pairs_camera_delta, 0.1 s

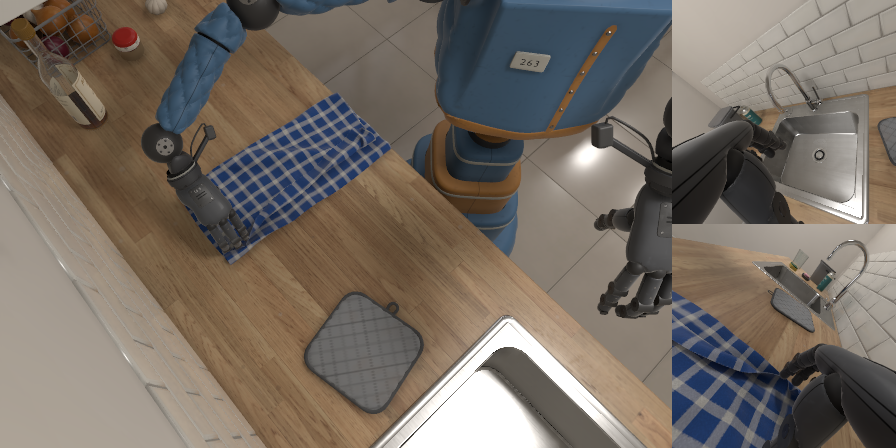R -231 -3 1030, 3 42 91, 63 70 -34, 87, tips 17 -6 123, 28 96 125, 6 99 125, -17 94 121. L 366 55 653, 0 39 92, 7 -92 39, 96, tips 17 13 122, 29 -105 124, 6 -107 125, -18 -107 121. Camera 990, 0 -38 -92

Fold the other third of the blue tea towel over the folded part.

R: position x=+4 y=-1 z=-12 rotation rx=+0.6 ry=+2.7 rz=+6.4 grip=-11 thumb thumb_x=+0 thumb_y=+4 thumb_z=+1 index index_x=+0 index_y=-1 index_z=+0 middle middle_x=+0 middle_y=-1 middle_z=+0 ring ring_x=+0 ring_y=-2 ring_z=+0 | L: position x=+0 y=-1 z=+0 thumb thumb_x=+0 thumb_y=+0 thumb_z=+0 index index_x=+0 index_y=-2 index_z=+0 middle middle_x=+0 middle_y=+0 middle_z=+0 ring ring_x=+0 ring_y=+1 ring_z=+0
